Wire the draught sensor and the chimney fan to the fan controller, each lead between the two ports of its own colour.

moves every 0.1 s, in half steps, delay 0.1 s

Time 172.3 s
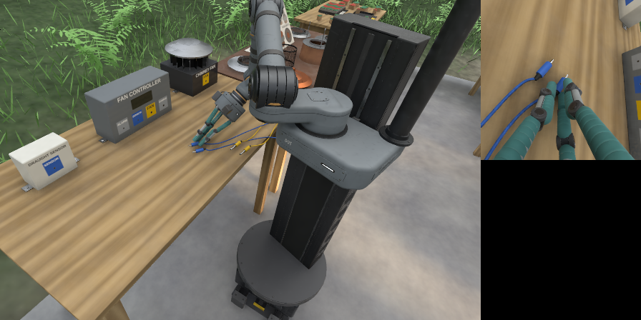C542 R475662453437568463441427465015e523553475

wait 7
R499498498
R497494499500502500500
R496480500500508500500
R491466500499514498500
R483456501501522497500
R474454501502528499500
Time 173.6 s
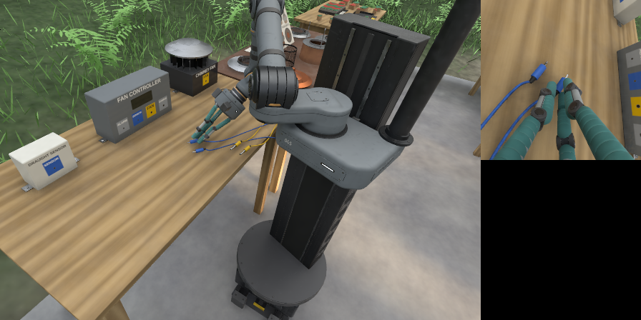C542 R474658453435569467439427469015e523548471

R463462501502532499500
R452470502501536497500
R445478505501538497500
R443486506501538497500
R442496506500536500500
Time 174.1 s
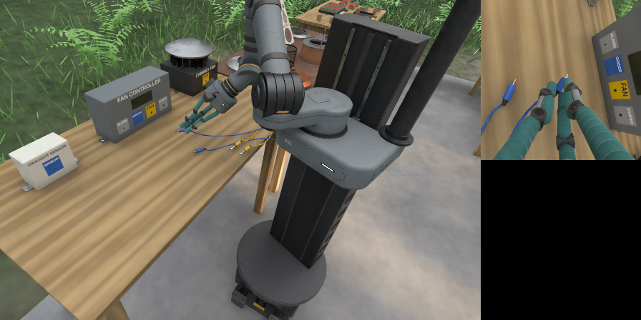C542 R463648453431571489430430489015e517537454

R439502510500538500500
R440506512501538502500
R441508511503538503500e458516431
R442510513503536503500
R443510515502536504500
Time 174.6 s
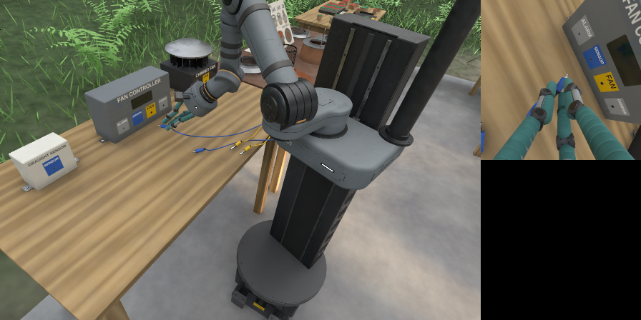C542 R446648456431571514431429514015e504538437

R444514516502536504500
R446514517503534503500
R455512516503526503500
R463510515503518501500
R477508512500512500500
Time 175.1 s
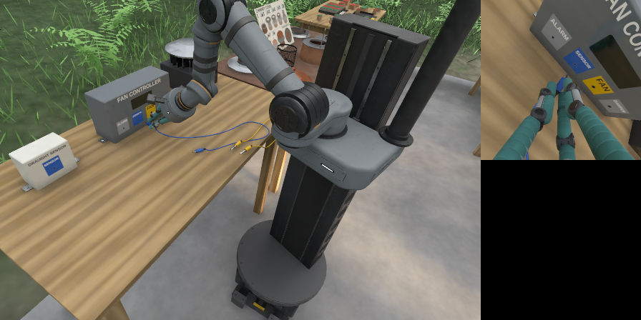C542 R432651460436569535440427533015e493544424

R488504508
hold
hold
hold
R500500500
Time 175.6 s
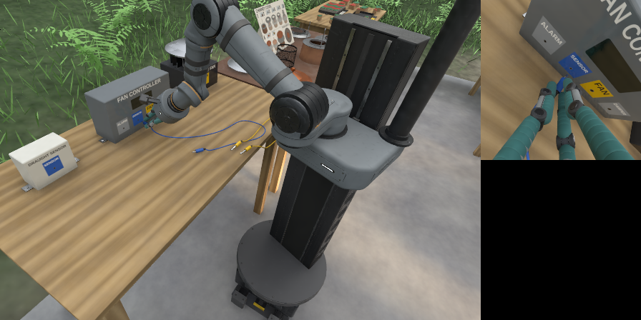C542 R429652461438569539442427536015e490546422

hold
hold
hold
hold
hold
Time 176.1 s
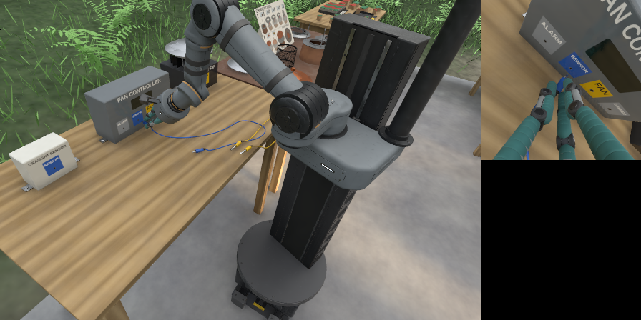C542 R429652461438569539442427536015e490546422

hold
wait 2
R498500501
R494498501
R492496501501500502500
R492496501
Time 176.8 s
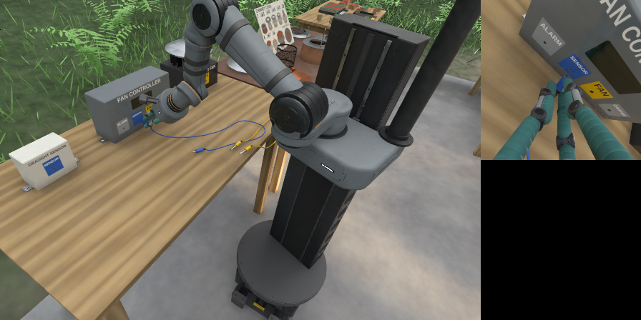C542 R428652461438568539442427536015e490546422

R494498501
R493498503
R494500505
R494500505
R491500504
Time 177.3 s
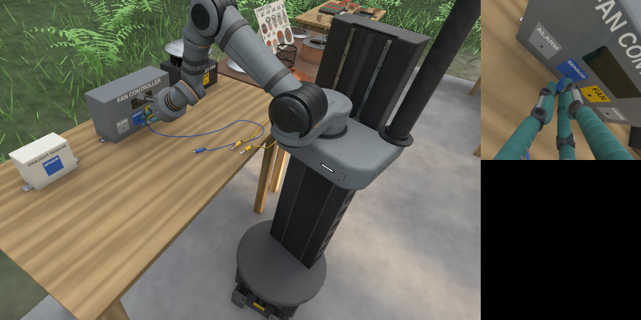C542 R426652462438568539442427536015e489546422

R489500505
R489500505
R490498507503500501500
R490498507
R488496508502500504500
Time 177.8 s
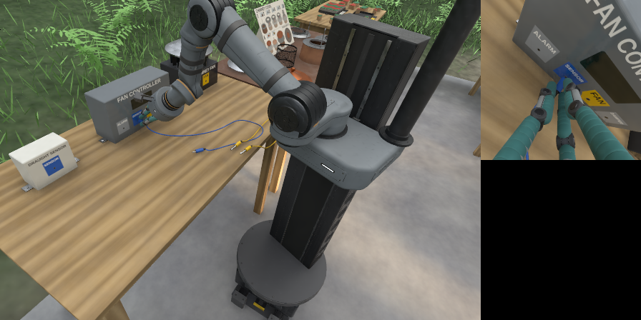C542 R424652464438568539442427535015e488547422

R486496508
R483496510502500505500
R481496511
R481494511504500505500
R479494512
